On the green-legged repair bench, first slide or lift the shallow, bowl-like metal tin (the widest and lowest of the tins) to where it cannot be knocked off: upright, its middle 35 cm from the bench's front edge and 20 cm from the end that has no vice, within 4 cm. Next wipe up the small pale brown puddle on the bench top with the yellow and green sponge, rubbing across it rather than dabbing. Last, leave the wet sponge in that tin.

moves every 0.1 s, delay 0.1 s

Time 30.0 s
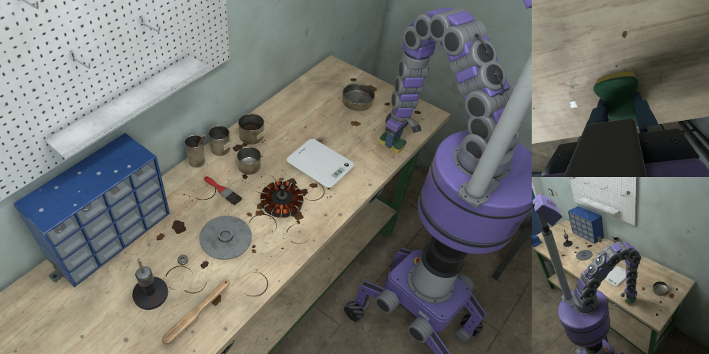C549 R630852607500600500568500573046e630729609

R484501476
R478500473
R475500471
R476501472
R479501475
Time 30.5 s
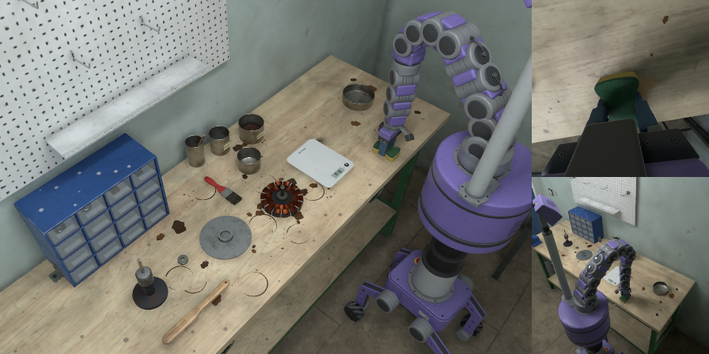C549 R620852595501600501568499573046e619730601

R483500483
R488500491
R495500500
R502500508
R510500515
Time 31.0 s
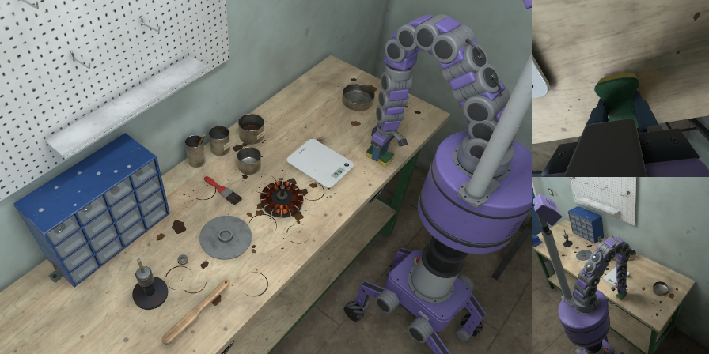C549 R614852590501600500568499573046e612730594

R517500521
R523500525
R526500527
R525500526
R523500524
